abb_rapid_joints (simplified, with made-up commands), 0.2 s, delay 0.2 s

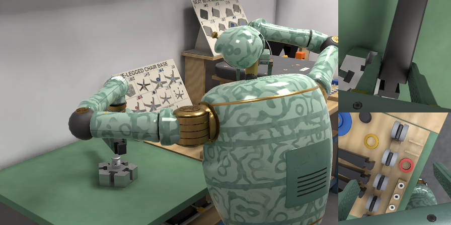R joints 156 62 -114 115 148 -123 132, 477 -330 274, 18 -14 -97, -64 -77 0, 110. L joints 102 51 -81 104 128 -117 -95, 540 258 100, 0 -1 -100, -10 -99 1, 39. Torso joints 176. Base. Camera -883 977 758, 79 -52 -32, -55 -83 0
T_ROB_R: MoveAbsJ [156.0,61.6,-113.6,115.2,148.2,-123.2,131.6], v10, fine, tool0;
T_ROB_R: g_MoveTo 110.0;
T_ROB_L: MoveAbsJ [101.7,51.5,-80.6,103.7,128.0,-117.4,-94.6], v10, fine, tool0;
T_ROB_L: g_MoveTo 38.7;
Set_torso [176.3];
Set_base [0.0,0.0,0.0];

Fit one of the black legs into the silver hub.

T_ROB_R: MoveAbsJ [156.0,61.6,-113.6,115.2,148.2,-123.3,131.6], v10, fine, tool0;
T_ROB_L: MoveAbsJ [99.1,56.6,-78.9,103.1,126.1,-116.9,-101.2], v150, fine, tool0;
T_ROB_L: g_MoveTo 28.7;
Set_base [0.0,0.1,0.0];
